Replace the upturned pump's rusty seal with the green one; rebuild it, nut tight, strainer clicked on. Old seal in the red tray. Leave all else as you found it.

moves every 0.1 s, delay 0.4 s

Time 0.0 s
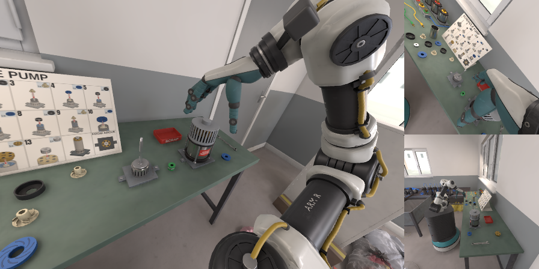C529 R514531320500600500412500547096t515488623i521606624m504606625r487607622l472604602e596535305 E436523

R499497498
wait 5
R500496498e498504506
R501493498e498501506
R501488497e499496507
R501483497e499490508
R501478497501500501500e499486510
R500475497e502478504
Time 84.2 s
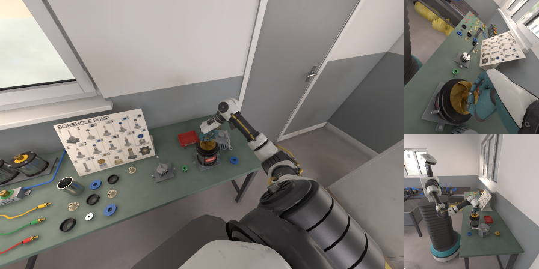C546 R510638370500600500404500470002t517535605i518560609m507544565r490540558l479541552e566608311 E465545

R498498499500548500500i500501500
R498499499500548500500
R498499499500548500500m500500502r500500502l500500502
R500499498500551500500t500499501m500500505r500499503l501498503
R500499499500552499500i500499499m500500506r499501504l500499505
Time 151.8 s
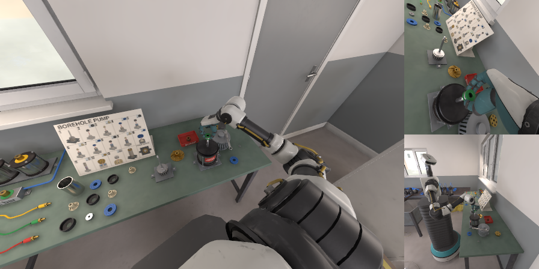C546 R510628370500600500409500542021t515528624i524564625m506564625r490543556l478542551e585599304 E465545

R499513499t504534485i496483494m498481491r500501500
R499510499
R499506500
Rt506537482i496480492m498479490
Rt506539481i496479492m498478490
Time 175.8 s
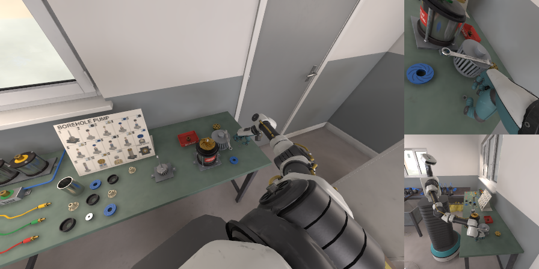C546 R567672395500600500413500550011t518528607i518566607m506543575r490540566l479539560e579600309 E465545

R499501498501519500500
R500501498500520500500
R500501498500520500500
R500501499500520500500
R499502499500520500500
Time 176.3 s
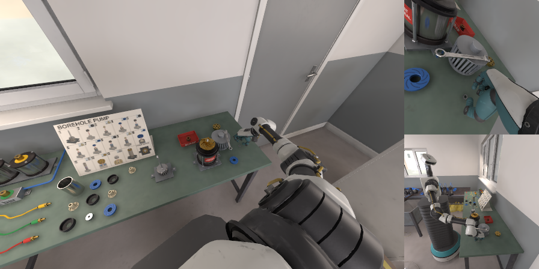C546 R567673395500600500424500565011t518528607i518566607m506543575r490540566l479539560e584600304 E465545

R499502499500521500500
R499502498500520500500
R500501498500520500500
R500501498500520500500
R499502499500519500500
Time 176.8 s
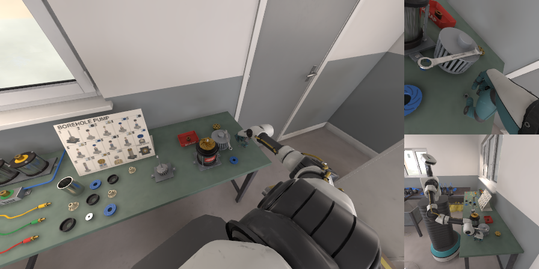C546 R567674395500600500451500587011t518528607i518566607m506543575r490540566l479539560e588602298 E465545

R499502499500517500500
R500506499500512500500
R499512499500507500500
R499514499
R499510499
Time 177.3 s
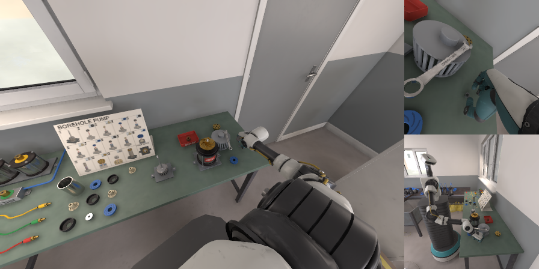C546 R567676394500600500486500599011t518528607i518566607m506543575r490540566l479539560e585608293 E465545

R499504500
hold
hold
hold
Rt500505500i500496501
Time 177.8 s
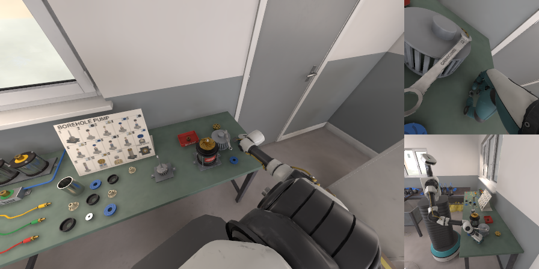C546 R568682394500600499495501600011t518528607i518566607m506543575r490540566l479539560e581613292 E465545

hold
Ri500495500
Ri500495500
Rt500501500i501495500
Rt500498500i501495500
Rt500499499i500499499
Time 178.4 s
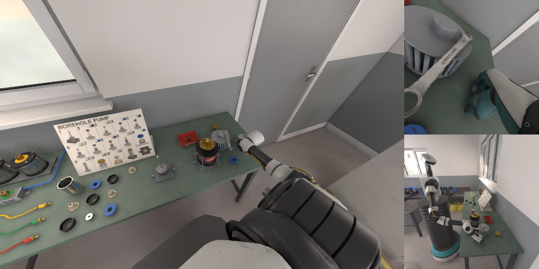C546 R567682394500600500495500600005t518533607i518562608m506543575r490540566l479539560e581613293 E465545

Rt500502498i500498498m500500497r500500498l500500498
Rt501504498r500500497
Rt500504498i500497499m500500497r500500497l500500497
Rm500500497r500500497
Rt500503499m500500497r500500497l501500498
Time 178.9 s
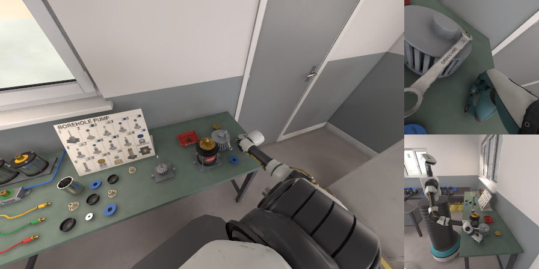C546 R567682394500600499495501600004t517532606i519558608m506543574r490540566l479539560e581613293 E465545

Rm500500497r500500497l501501498
Rm500500497r500500497l500501498
hold
Rm500500497r500501498l500500498
hold
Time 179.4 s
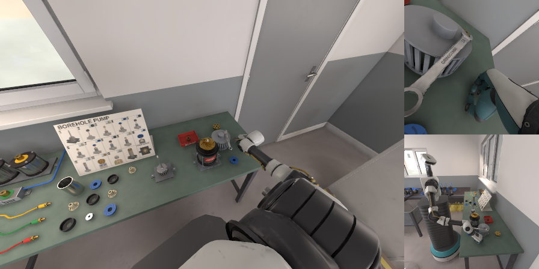C546 R567682394500600500495500600002t518534606i518558608m506544569r490540561l479540556e581613293 E465545

R500499500
Rm500501499r499502499l500501499
hold
hold
R499495499
R499490499
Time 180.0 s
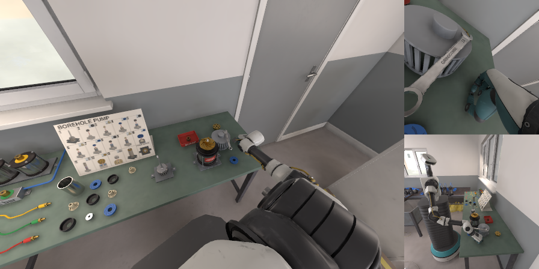C546 R568682394500600500495500600002t518534606i518558608m506544565r490541558l479540553e581613293 E465545

R499486500500498499500t500503499i501496498
R498484500499496498500
R495481500497492497500
R493479500496489495500
R490475499495485494500
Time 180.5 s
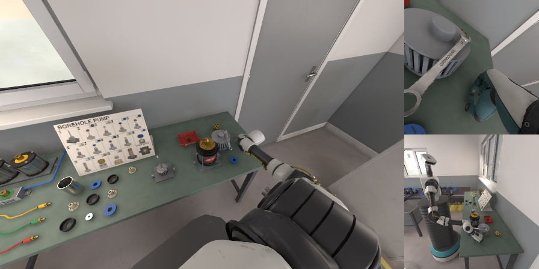C546 R568680394500600499495501600002t518534606i518558608m506545564r490542557l478541552e582612293 E465545

R487473498495482495500
R482471497495481496500
R478472496495481497500
R474471495496480498500
R471470494497480499500
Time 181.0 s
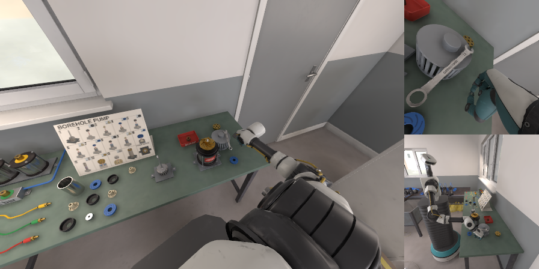C546 R564669394509599494473508596002t518534606i519558608m506545564r490542557l478541552e586605297 E465545

R468470492497480500500
R466470491497480500500
R466472489498480501500
R465474488498480502500
R467475487498480502500
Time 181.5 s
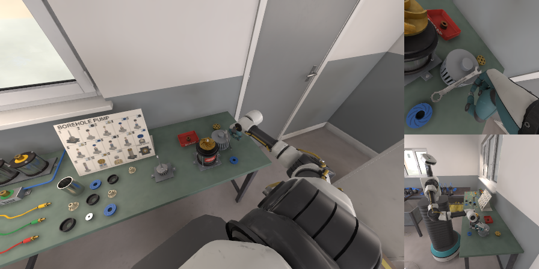C546 R553657392515599491446515583002t518534606i519558608m506545564r490542557l478541552e587601301 E465545

R468475486498480503500
R469477485498481504500
R470478484498481504500
R471479483497481505500
R472480483497481505500
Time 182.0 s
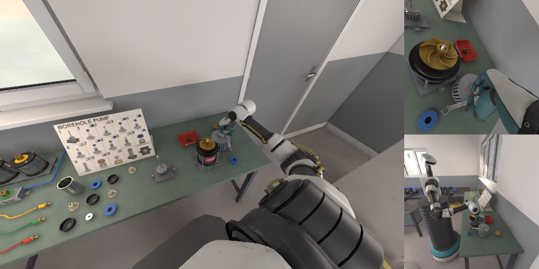C546 R535642386515599494418516555002t518534606i519557608m506545564r490542557l478541552e582600306 E465545

R473482484497481505500
R475484485498480505500
R478486486499481505500
R481489486499481505500
R485494487500481505500
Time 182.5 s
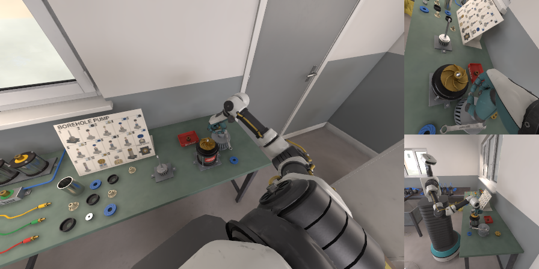C546 R521634379510599494404511527002t518534606i519557608m506545564r490542557l478541552e578601310 E465545

R489499489501481504500
R493503491502482503500
R495505493503485503500
R497505495502488502500
R498504496502492501500
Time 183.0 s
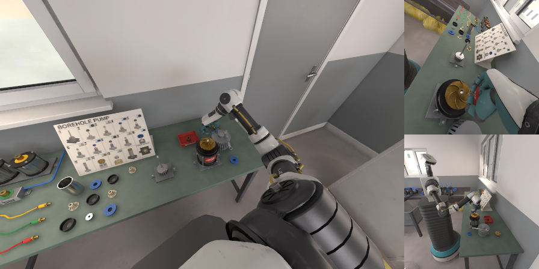C546 R512629373503600495400503493002t518534606i519557608m506545564r490542557l478541552e570603313 E465545

R499501497501495501500
hold
R500499499500499500500
hold
hold
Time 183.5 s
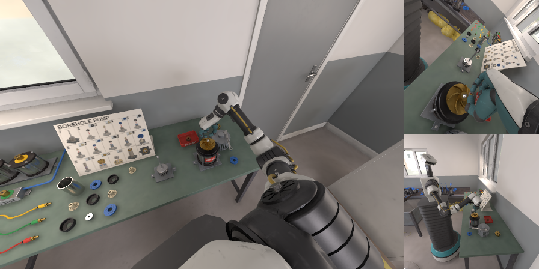C546 R510632371500600499404500471002t518534606i519557608m506545564r490542557l478541552e566606313 E465545

hold
R500491499500501500500
R502486500500503500500
R507488504498507501500
R515498508496512501500
R528509516496515500500
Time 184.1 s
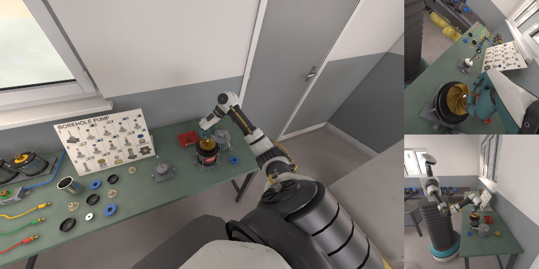C546 R510632371500600499405500470002t518534606i519557608m506545564r490542557l478541552e565606314 E465545

R539518522497515499500
R545522524498514498500
R546524522499513498500
R545526520500513498500
R545528518502514498500
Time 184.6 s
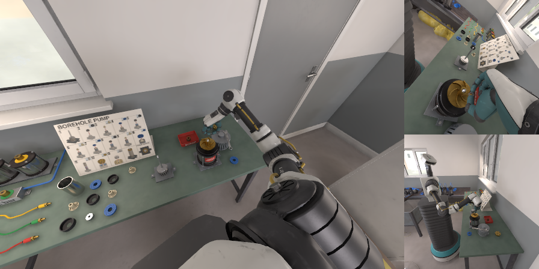C546 R516630375499600495401498485002t518534606i519557608m506545564r490542557l478541552e572601314 E465545

R545529516503514498500
R544530514503514498500t501504498i500496498
R543533513503515499500
R541535513504516499500
R537538512504517499500
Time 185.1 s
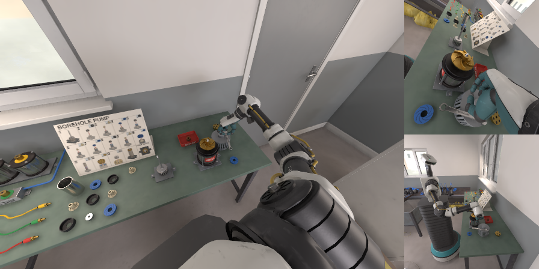C546 R541646386500600494401501512002t518534606i519557608m506545564r490542557l478541552e581596311 E465545

R530541510503516500500
R520541506502514500500
R511538503501511500500
R503530501
R499521499
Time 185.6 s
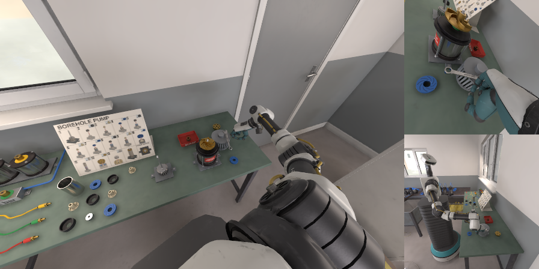C546 R561662393500600498407501536002t518534606i518557608m506545564r490542557l478541552e581597310 E465545

R497512498
R498506497
hold
Rt500503499i501497499
R498499497t500501500i500499500
